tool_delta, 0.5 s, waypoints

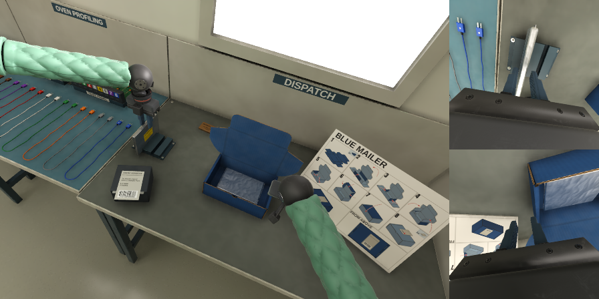R 292 693 429, 19 87 47, -93 0 37, 28. L -224 690 717, 0 100 0, 93 0 -36, 25. Base. Camera 808, 10 74 66, 99 -13 0

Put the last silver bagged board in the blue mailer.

R500500500500500500500 L500499511500500500496 B500500500
